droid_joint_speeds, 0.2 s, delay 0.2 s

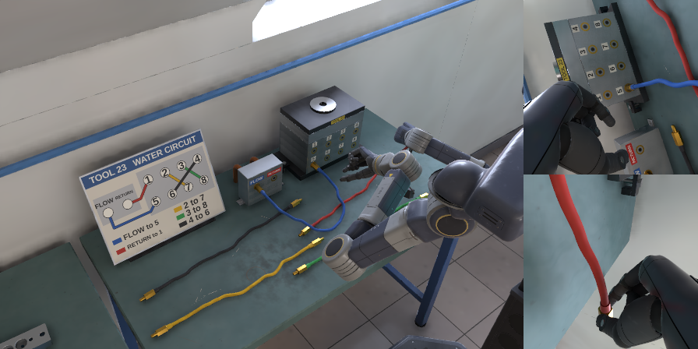R joints 24 25 -47 84 -35 -76 -5, 562 -291 67, 5 -81 -58, 98 14 -12, 2, tips 16 35 124, 15 61 125, 7 44 65, -10 41 58, -22 41 52. L joints 39 44 -89 119 -5 -87 -10, 491 119 174, 58 58 -58, -64 76 12, 19, tips 15 -23 125, 15 -70 125, 6 -43 74, -10 -40 66, -21 -39 60. Torso joints 656. Base. Camera -323 1006 1220, 61 -43 -67, -58 -82 0

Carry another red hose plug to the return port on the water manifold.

[0.08, 0.25, 0.18, 0.32, 0.27, -0.29, -0.45, 1.00, 0.000, 0.000, 0.000, 0.000, 0.000, 0.000, 0.000, 0.000, 0.000, 0.000, 0.000, 0.000, 0.000, 0.000, 0.000, -0.50, 0.04, 0.19, -0.30, -0.06, -0.07, 0.14, 0.81, 0.000, 0.000, 0.000, 0.000, 0.000, 0.000, 0.000, 0.000, 0.000, 0.000, 0.000, 0.000, 0.000, 0.000, 0.000, -0.002, 0.000, 0.000, 0.00]
